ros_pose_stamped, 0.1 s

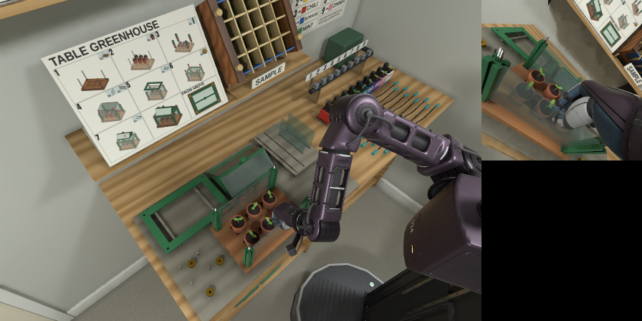R 438 25 141, 2 -9 -100, 83 -55 7, 2, tips 13 31 105, 22 45 106, 7 46 106, -8 34 52, -17 30 50. Base. Camera 433 410 926, 20 -57 -80, -94 -35 2
pose: {position: {x: 0.4377, y: 0.0252, z: 0.1410}, orientation: {x: 0.880, y: 0.474, z: -0.011, w: 0.043}}
gripper: {position: 0.0018}
thumb: {thumb_x: 0.0130, thumb_y: 0.0312, thumb_z: 0.1049}
index: {index_x: 0.0215, index_y: 0.0450, index_z: 0.1056}
middle: {middle_x: 0.0073, middle_y: 0.0461, middle_z: 0.1057}
ring: {ring_x: -0.0084, ring_y: 0.0340, ring_z: 0.0518}
little: {little_x: -0.0168, little_y: 0.0299, little_z: 0.0498}
base: {forward: 0.0000, left: 0.0000, turn_left: 0.000}

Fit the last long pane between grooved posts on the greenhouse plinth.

pose: {position: {x: 0.4375, y: 0.0252, z: 0.1414}, orientation: {x: 0.880, y: 0.474, z: -0.011, w: 0.043}}
gripper: {position: 0.0153}
thumb: {thumb_x: 0.0130, thumb_y: 0.0232, thumb_z: 0.1038}
index: {index_x: 0.0215, index_y: 0.0540, index_z: 0.1046}
middle: {middle_x: 0.0073, middle_y: 0.0551, middle_z: 0.1047}
ring: {ring_x: -0.0084, ring_y: 0.0340, ring_z: 0.0538}
little: {little_x: -0.0168, little_y: 0.0310, little_z: 0.0498}
base: {forward: 0.0001, left: 0.0001, turn_left: 0.000}
